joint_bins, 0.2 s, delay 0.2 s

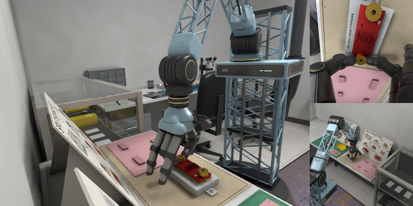R joints -12 53 -3 93 4 34 7, 768 121 38, 1 0 -100, 100 1 1, 19, tips 0 -23 157, 30 108 170, 0 19 159, -30 99 174. Torso joints 567. Camera 1173 480 357, -64 -73 -24, -74 67 -6

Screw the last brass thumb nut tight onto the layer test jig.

115 130 110 129 153 131 189 7 128 128 128 128 128 128 128 128 128 128 127 128 128
